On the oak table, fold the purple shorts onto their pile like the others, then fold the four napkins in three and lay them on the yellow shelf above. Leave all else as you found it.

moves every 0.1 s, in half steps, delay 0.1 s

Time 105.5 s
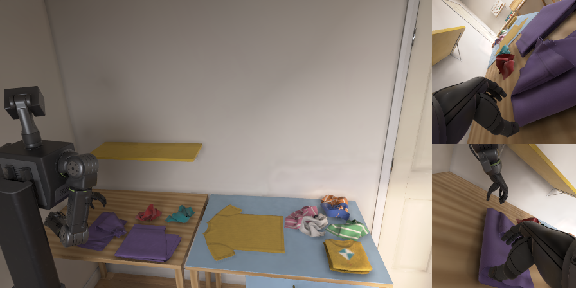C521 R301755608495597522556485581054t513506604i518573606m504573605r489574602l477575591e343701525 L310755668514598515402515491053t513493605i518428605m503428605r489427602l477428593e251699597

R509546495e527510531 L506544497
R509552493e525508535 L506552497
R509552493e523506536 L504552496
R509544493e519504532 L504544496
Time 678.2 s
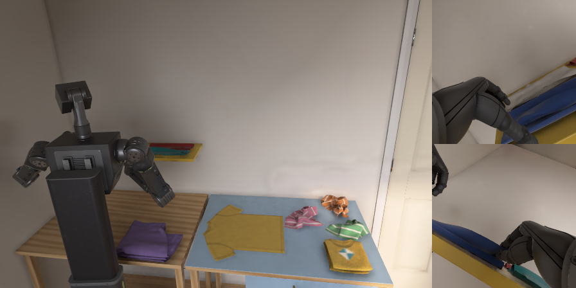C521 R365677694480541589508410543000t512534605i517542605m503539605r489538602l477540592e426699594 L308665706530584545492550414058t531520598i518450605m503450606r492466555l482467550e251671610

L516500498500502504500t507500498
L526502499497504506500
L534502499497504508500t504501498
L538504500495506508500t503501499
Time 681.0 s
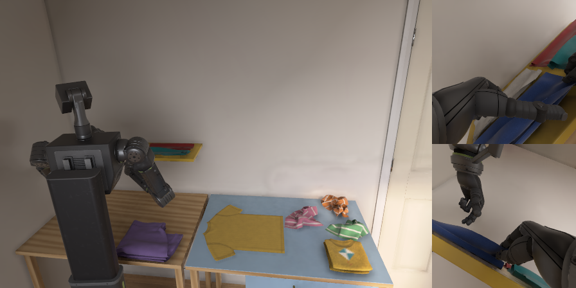C521 R366677694480541589508410543000t512534605i517542605m503539605r489538602l477540592e426699594 L338670707516594531468534412054t575516577i518450605m503450606r492466555l482467550e271670629

Lt503498498
Lt502498499
Lt503498499
Lt503498498
Lt503499497
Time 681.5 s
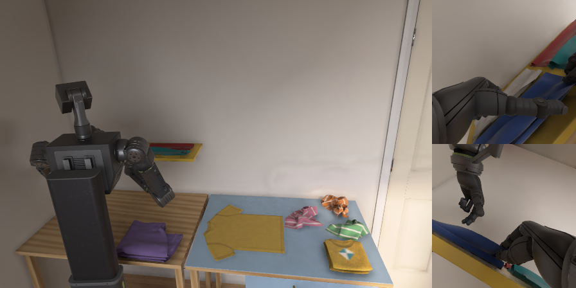C521 R365677694480541589508410543000t512534605i517542605m503539605r489538602l477540592e426699594 L338670707516594531468534412050t579512575i518450605m503450606r492466555l482467550e271670629

Lt493508502
hold
Lt492505505
Lt491503507
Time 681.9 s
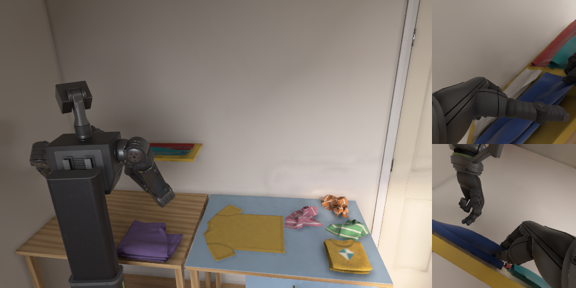C521 R365677694480541589508410543000t512534605i517542605m503539605r489538602l477540592e426699594 L338670707516594531468534412055t575517576i518450605m503450606r492466555l482467550e271670629

Lt491502507
Lt492503505
Lt493504503
hold
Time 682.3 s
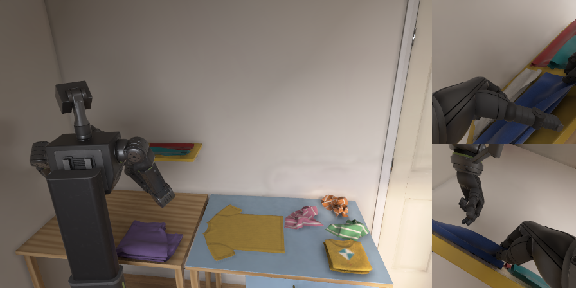C521 R365677694480541589508410543000t512534605i517542605m503539605r489538602l477540592e426699594 L338670707516594531468534412057t565519585i518450605m503450606r492466555l482467550e271670629

hold
hold
L500504498t499504498
L498508496
L498514496
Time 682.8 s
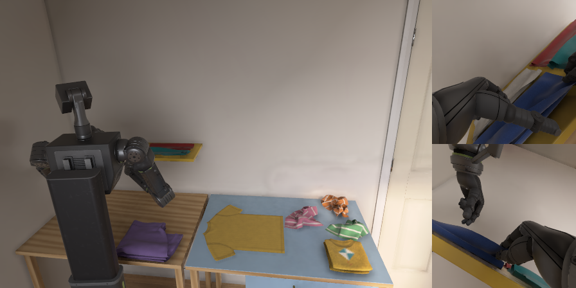C521 R366677694480541589508410543000t512534605i517542605m503539605r489538602l477540592e426699594 L338671707516594531468534412059t561521586i518450605m503450606r492466555l482467550e271670629

L498516496
L499518494
L499520494
L499518494500500498500
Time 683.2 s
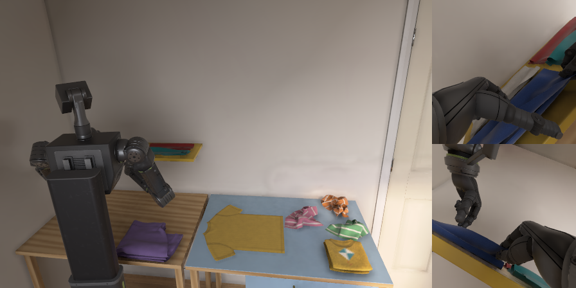C521 R365677694480541589508410543000t512534605i517542605m503539605r489538602l477540592e426699594 L337673707516594531468534412061t560523586i518450605m503450606r492466555l482467550e270671628

L497518494
L495518491
L495518489
L493516487
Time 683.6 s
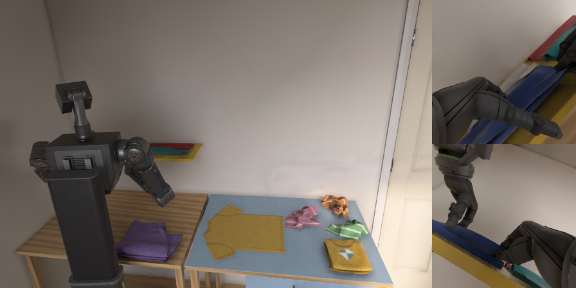C521 R366677694480541589508410543000t512534605i517542605m503539605r489538602l477540592e426699594 L337677706517594531468535412061t560523586i518450605m503450606r492466555l482467550e269673626

L493516487
L489512487
L487506489
L483504490
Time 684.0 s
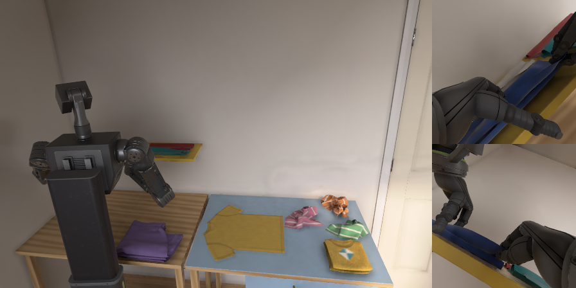C521 R365677694480541589508410543000t512534605i517542605m503539605r489538602l477540592e426699594 L335680704517594531468535412061t560523586i518450605m503450606r492466555l482467550e268675623

L481502492
L479502494
L478500496
L480500498
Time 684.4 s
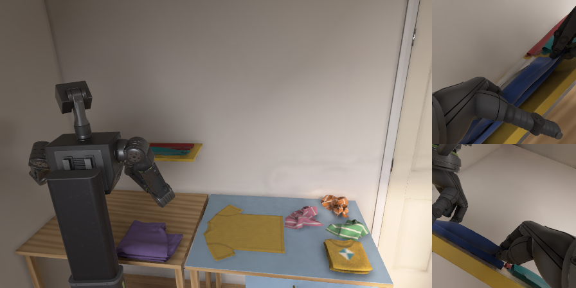C521 R365677694480541589508410543000t512534605i517542605m503539605r489538602l477540592e426699594 L332681703517594531468535412061t560523586i518450605m503450606r492466555l482467550e265674621

L482500500
L482500500
L480500502e484488498
L480498502
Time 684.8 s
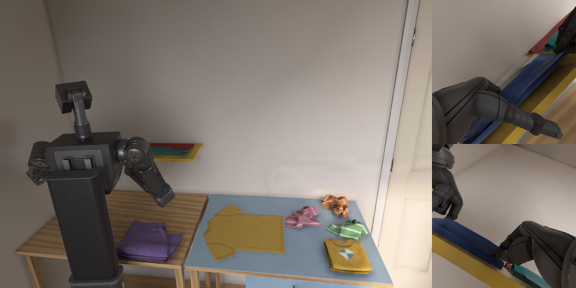C521 R365677694480541589508410543000t512534605i517542605m503539605r489538602l477540592e426699594 L328681703517594531468535412061t560523586i518450605m503450606r492466555l482467550e262674620

L480498504
L481498504
L488498503
L494498499
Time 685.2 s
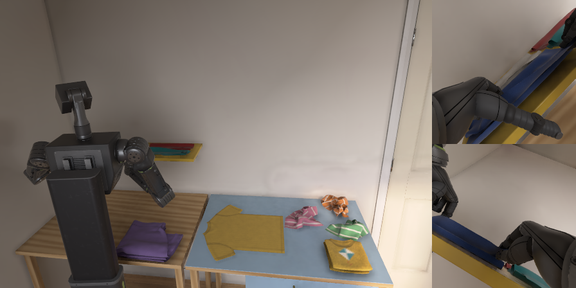C521 R365677694480541589508410543000t512534605i517542605m503539605r489538602l477540592e426699594 L324681704517594531468535412061t560523586i518450605m503450606r492466555l482467550e260672619

hold
L500498498
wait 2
L498498498
L494498499
L490498501
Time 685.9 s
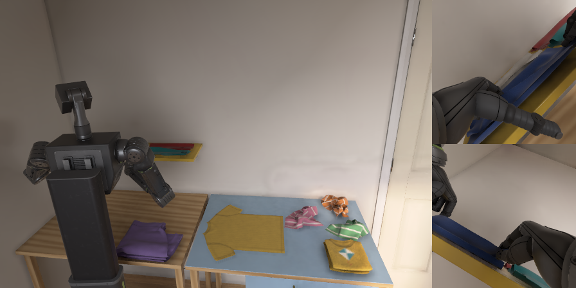C521 R365677694480541589508410543000t512534605i517542605m503539605r489538602l477540592e426699594 L324681705517594531468535412061t560523586i518450605m503450606r492466555l482467550e259672619

L486500503
L482500502
L482500502
L482498502
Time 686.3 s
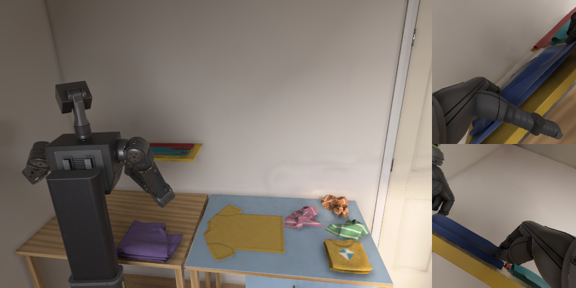C521 R365677694480541589508410543000t512534605i517542605m503539605r489538602l477540592e426699594 L321681705517594531468535412061t560523586i518450605m503450606r492466555l482467550e258671618

L482498502498500502500
L482498502
L481498504
L483498504
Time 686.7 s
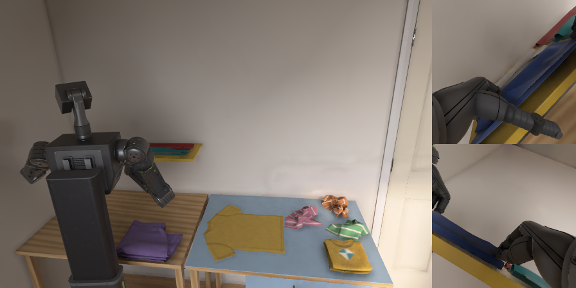C521 R365677694480541589508410543000t512534605i517542605m503539605r489538602l477540592e426699594 L318681706516594530468534411061t560523586i518450605m503450606r492466555l482467550e256670618

L484498502
L482498502
L482498502
L481498504
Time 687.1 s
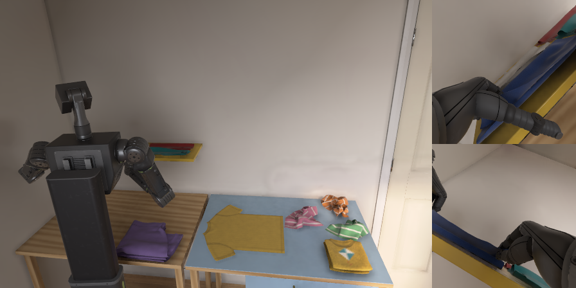C521 R365677694480541589508410543000t512534605i517542605m503539605r489538602l477540592e426699594 L314681707516594530468534411061t560523586i518450605m503450606r492466555l482467550e254669617

L483498504
L483498504
L483498504
L481498504
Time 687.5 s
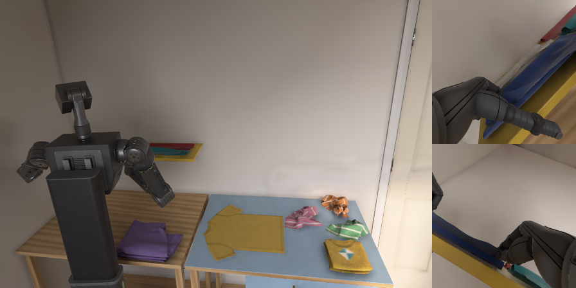C521 R365677694480541589508410543000t512534605i517542605m503539605r489538602l477540592e426699594 L311681708516594530468533411061t560523586i518450605m503450606r492466555l482467550e253668616

L481498504
L483498504
L483498504
L483498504
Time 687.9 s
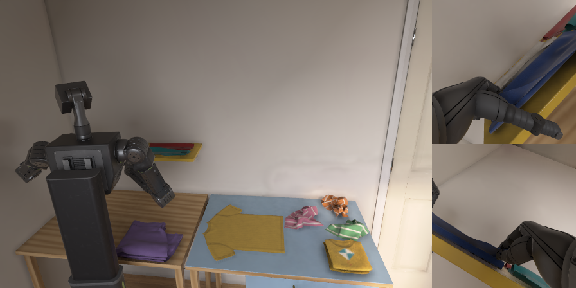C521 R365677694480541589508410543000t512534605i517542605m503539605r489538602l477540592e426699594 L307681709516594530468533411061t560523586i518450605m503450606r492466555l482467550e252667616

L483498504
L486498503
L490498501
L494498499
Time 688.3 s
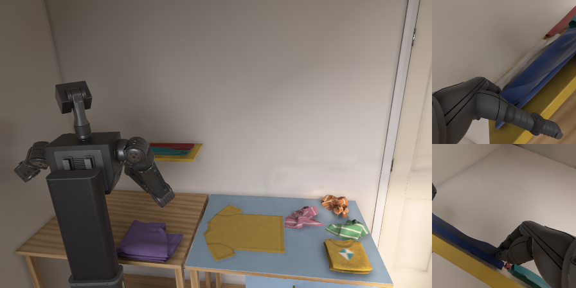C521 R365677694480541589508410543000t512534605i517542605m503539605r489538602l477540592e426699594 L304681711516594530468533411061t560523586i518450605m503450606r492466555l482467550e251666615

hold
hold
L502498498
hold
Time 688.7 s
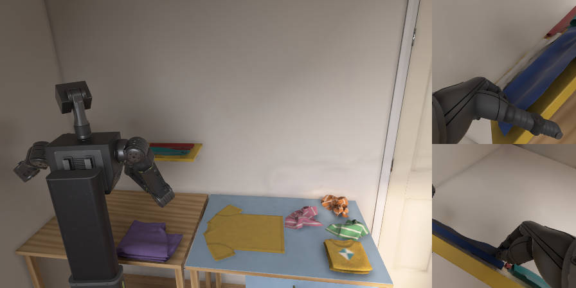C521 R365677694480541589508410543000t512534605i517542605m503539605r489538602l477540592e426699594 L303681711516594530468533411061t560523586i518450605m503450606r492466555l482467550e250666615

hold
hold
L504498496
hold
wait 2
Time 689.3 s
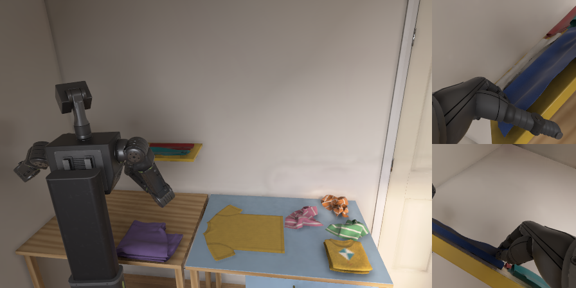C521 R365677694480541589508410543000t512534605i517542605m503539605r489538602l477540592e426699594 L304681711516594530468533411061t560523586i518450605m503450606r492466555l482467550e251666615

Rr500501500
R500496496t502512495i501495498m500500499r500505500l499504501
Rt501499498i501507500m500511500r499511501l498514501
R502496496t500490499i501514500m500515500r500516500l500517500
R502496496500502498500t500487500i499510499m501513500r500511500
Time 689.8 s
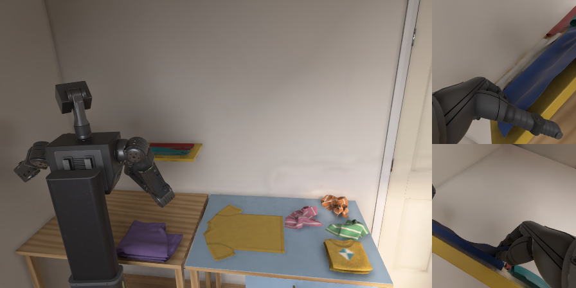C521 R365677693480541589508410543000t513534604i518545606m503545605r489545603l475548593e426699594 L304681711516594530468533411061t560523586i518450605m503450606r492466555l482467550e251666615

R504496496i500510499m500509500r501508499l501505499
R503496492498500500500t500495500i500505500r500505500l501503499 L502492498
R505494488t500499500r500503500 L502486498
R506494482494500501500 L502476498
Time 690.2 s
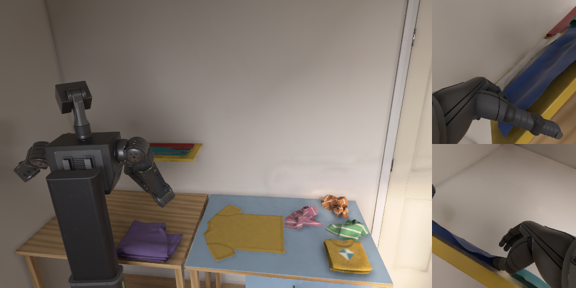C521 R365677693481542589507410544022t513522604i518557605m503556605r489556602l477558592e426699594 L304680711516594530468533411061t560523586i518450605m503450606r492466555l482467550e251666615

R506492477492500503500 L502472496
R507490473486500503500i500499500 L500468496
R505486470481500504500 L502468496
R503480472478500504500 L502470496502498498500
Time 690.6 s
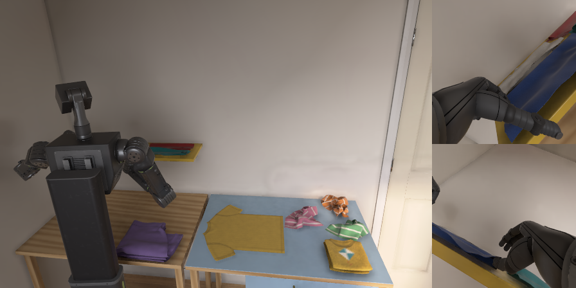C521 R366676690480546587509413548022t513522605i518557605m503557605r489557602l477559591e428699593 L304676711516594530468533411061t560523586i518450605m503450606r492466555l482467550e250664616

R498474476473500505500 L502474496502496496500
R493470485469500505500 L504474496503494494500
R490466495467500505500 L505476494503492494500
R485464509469500505500 L509476493505490494500
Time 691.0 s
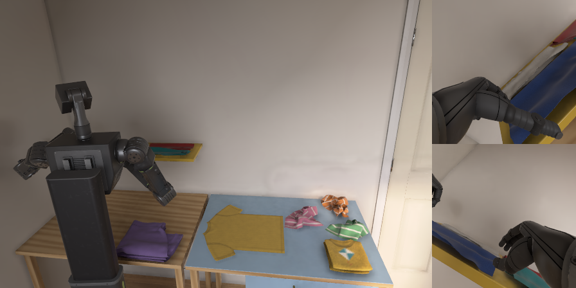C521 R366672686479560577511423563022t513522605i518556605m503557605r489557602l477559591e428698596 L304671711518593531471535411061t560523586i518450605m503450606r492466555l482467550e250663617

R480462520471500505500 L509478493505490494500
R477466530473500505500 L511478491505492494500
R475470534476500504500e457470568 L513480491503492492500
R473474533480500504500e460468562 L515482489503492492500
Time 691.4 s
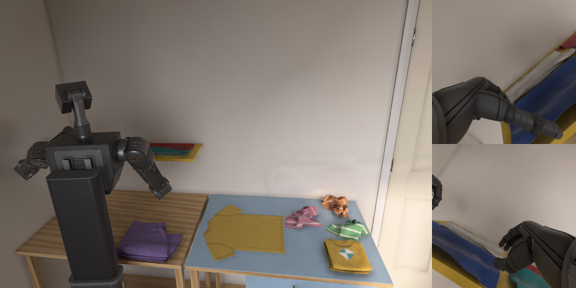C521 R362666689477572565514436575022t513522605i518556605m503557605r489557602l477559591e421695607 L305667710519592535477538411061t560523586i518450605m503450606r492466555l482467550e251664617

R475480532484500502500 L515484487503492494500
R479486526488500503500 L515486487502492496500
R486492519492500503500 L513488491502494496500
hold
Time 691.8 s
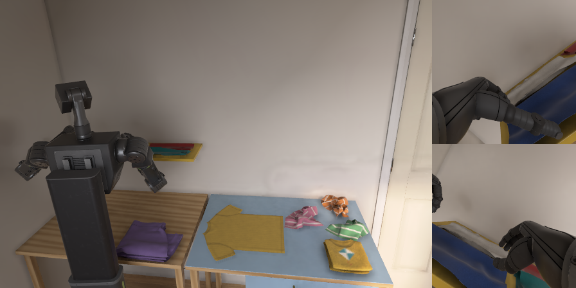C521 R357664695476578558514444582022t513522605i518556605m503557605r489557602l477559591e414690616 L308665708521591537483540410061t560523586i518450605m503450606r492466555l482467550e251665617

R500496502
R502498498500500500500
L502498496
hold
Rt500503500i500498500m500497500r500497500l500498500 L502498496t487497508i502502500m502503499
R502498500t500505500i500496500m500495500r500495500l500495500 Lt459487518i502504500m502505500
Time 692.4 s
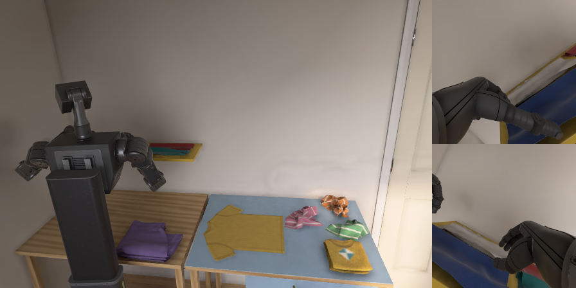C521 R356663696475579557515445582022t513522605i518556605m503557605r489557602l477559591e413689617 L308664708521590537485541410061t560523586i518450605m503450606r492466555l482467550e252665617

R502500502500500498500t500505500i500496500m500495500r500495500 L504498498502500498500t456484517i501504500
R500500504502500496500t500505500i500495500m500495500r500495500l500496500 L506498501t469487509i500505500m500505500
R497500506502502496500t500504500i500495500m500495500r500495500l500496500 L506500501504502496500i500505500m500505500
R497502508502502496500t500504500i500495500m500495500r500495500l500496500 L506500501t496495501
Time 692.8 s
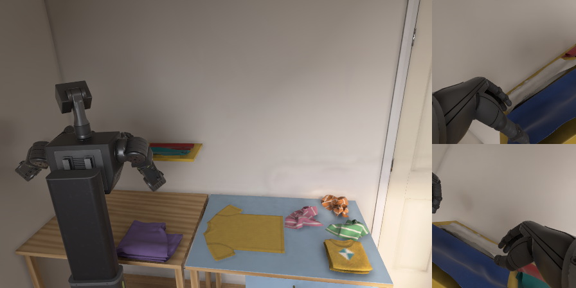C521 R356663697476579557514445582012t513527605i518552605m503551605r489551602l477554591e413689618 L308664708522590538485542410042t516509604i520454605m505455606r492466555l482467550e252666617

R499502508502502496500t500505500i500495500m500495500r500494500l500496500 L506502501504502496500t499495500i500503500
R499504508502502496500t500505500i500495500m500495500r500494500l500496500 L506502501502502496500
R499502508504502496500t500505500i500495500m500495500l500496500 L506502501502502496500t500497500
R499504508504502496500t500502500i500498500m500499500l500495500 L506500501504502496500t500496500
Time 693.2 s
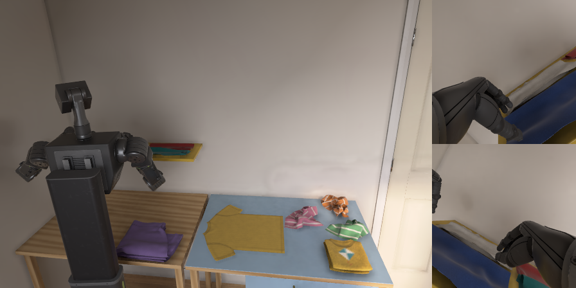C521 R356664698479578558514443581000t513533605i518545606m503545605r489544603l477549591e412689618 L309665709524589540485544411031t513502605i520458606m505459606r492466555l482467550e252666616

R499504508504502496500t500506498i500496499m500498499 L506502501505502494500t500496500
R499504506502502496500t501512495i499493497m501496498 L506502501
R499504506502504496500t501516494i499490496m501495498 L506502503504502496500t500496500
R499506506502504496500 L506504503504502496500t500495500
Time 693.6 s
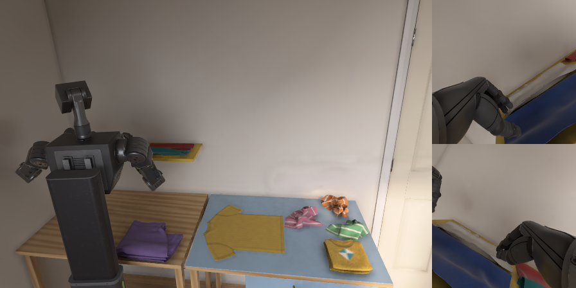C521 R355665700482578560513441580000t513536604i518543606m503542605r489542602l477544591e411688619 L310665710527587541485546413027t513498605i520459605m505459606r492466555l482467550e252667616

R497506506502502496500 L506504501504502496500t500494500
R498506504504502496500 L506504501503502494500t500492500
R500506504504502496500 L506504501t500488500
R500508504t502512495 L508504503502502496500t500488500
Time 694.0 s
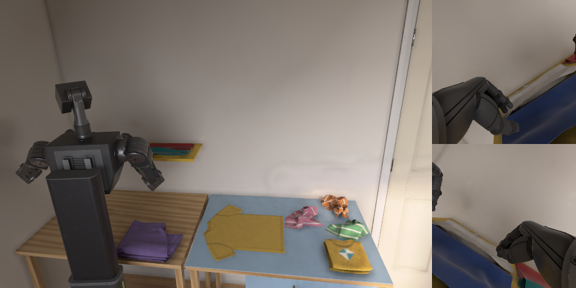C521 R354666702485577562513440579000t512538604i518543606m504541605r489542602l477544591e410688619 L310666711530585543485548414020t513491605i520459605m505459606r492466555l482467550e253669615

R502506504 L508504503t500489500
R500508504500500498500 L506504503502500498500t500490500
R500508504 L506506501502500498500t500492500
R500510504 L506508501t500492500
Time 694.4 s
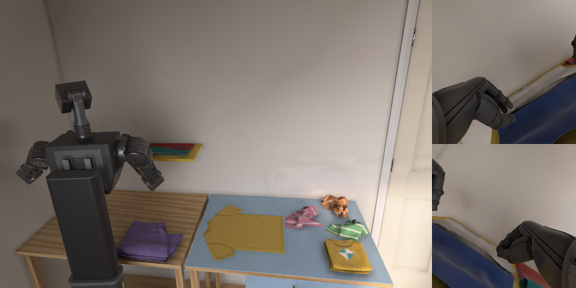C521 R354668703486577563513439578000t512538604i518544606m504541605r489542602l477544591e410688619 L311667712532584543485549414006t513477605i520459605m505459606r492466555l482467550e253669615

R502510504 L506510501t500493500
R502510504 L506510503t500493500
R502512504 L506510503t500493500
R502512504 L506512503t500495498i499502499m500501499
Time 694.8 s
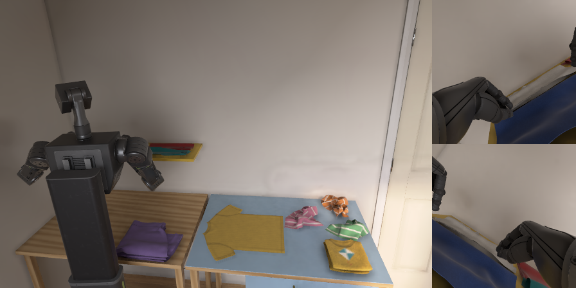C521 R354670704486577563513439578000t512538604i518544606m504541605r489542602l477544591e410689619 L312669712532584544485550415000t513468605i520459605m505459606r492466555l482467550e254670615

R500512502 L506514503t500494498m500502499r500500499l500500499
R500514502 L506514501t500492497i499503499m500503498
R500514502 L506514501t502484494i498507497m499507496r500500497l501500498
R502516502 L506514501l501500498
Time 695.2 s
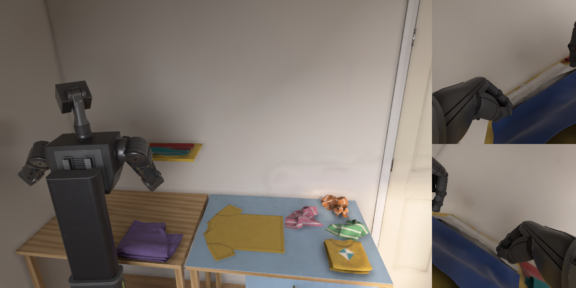C521 R353672705486577563513438578000t512538604i518544606m504541605r489542602l477544591e410689618 L313672713532584544485550415000t513465605i520458605m506459605r492466555l482467550e255671615

R502514502 L506514503t501487495m499506497r500500498
R502512500 L504514502t501487494r500500498l501500498
R502510500 L504510500r500500498
Lt502487494r500500498l500500498
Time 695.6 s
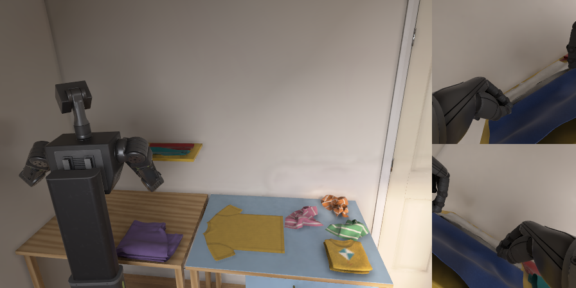C521 R353675706486577563513439578000t512538604i518544606m504541605r489542602l477544591e410690617 L313674714532584544485550415000t513463604i520459605m505460605r492466552l483467547e256673615

Lr500500498l500500498
L502500498r500500498
Lr500499498l500499498
hold
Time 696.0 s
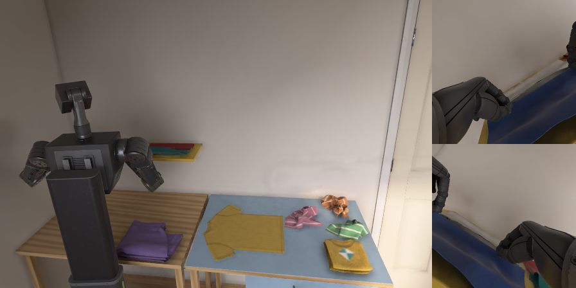C521 R353676706486577563513439578000t512538604i518544606m504541605r489542602l477544591e410690617 L313675714532584544485550415000t513463604i520459605m505460605r492467549l482467545e256673615

hold
Lr500499499l500499499
hold
hold
Lr499499499
hold
hold
Lr500499500
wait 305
R502500496 L502500496
R502504496500502502500 L502502496
R502508496 L503506494
R502510496 L503510494
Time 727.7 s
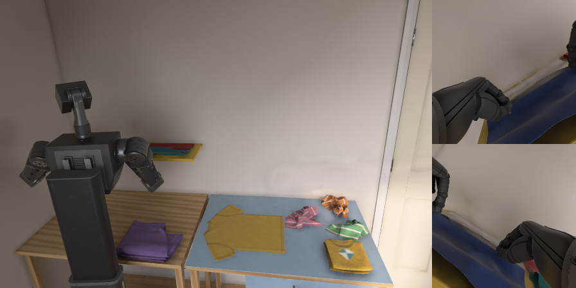C521 R353676706486577563513439578000t512538604i518544606m504541605r489542602l477544591e410690617 L313676714532584544485550415000t513463604i520459605m505460605r491464547l482465543e256673615

R502512496 L503514494
R502514496 L501514494
R502516496e508502499 L501514494
R502514496 L501514494
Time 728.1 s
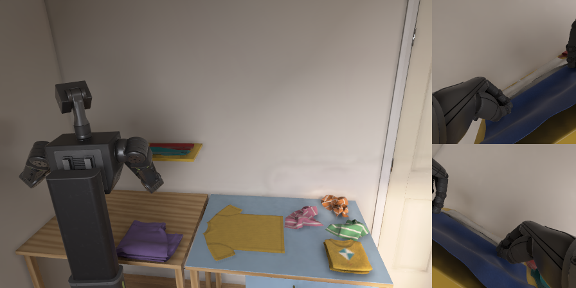C521 R353678706486577563514439578000t512538604i518544606m504541605r489542602l477544591e410691616 L313678714532584544485550415000t513463604i520459605m505460605r491464547l482465543e256674614

R502510496 L502512496
R502506496 L502508496
hold
Li498509497m499509497
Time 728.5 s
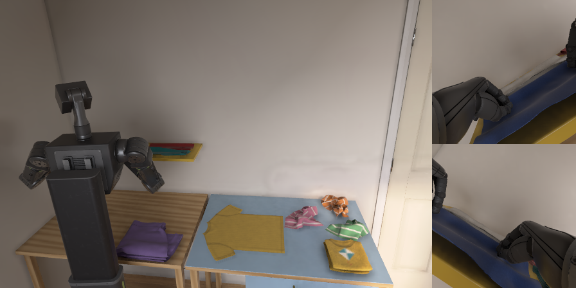C521 R353680706486577563514439578000t512538604i518544606m504541605r489542602l477544591e411691615 L313680713532584544485550415000t513463604i520459605m505460605r491464547l482465543e256675613

Rr500496500l500496500 Li497510496m499509496
hold
R500500498
hold
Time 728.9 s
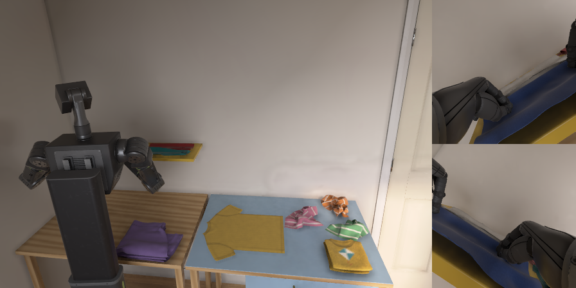C521 R353681706486577563514439578000t512538604i518544606m504541605r489540603l476542592e411691615 L313681713532584544485550415000t513463604i520459605m506462605r491464547l482465543e256675612

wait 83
R502498500502498500500
L502500500500500502500
R504498504 L504500502
R505500507 L504500504
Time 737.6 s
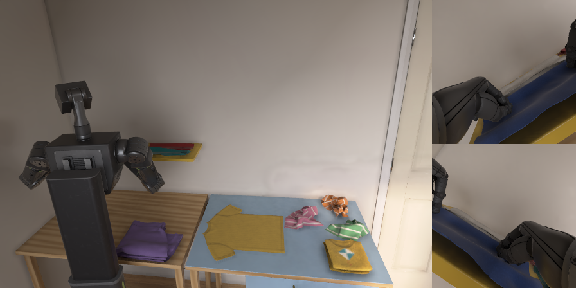C521 R353681706486576563513438578000t512538604i518544606m504541605r489538602l477540591e411691615 L313681713532584544485550415000t513464604i519459605m506462605r491464547l482465543e257675613

R505500511 L503500506m498506497
R505500511 L503500508
R505498511 L503500506
R505498511 L503500506
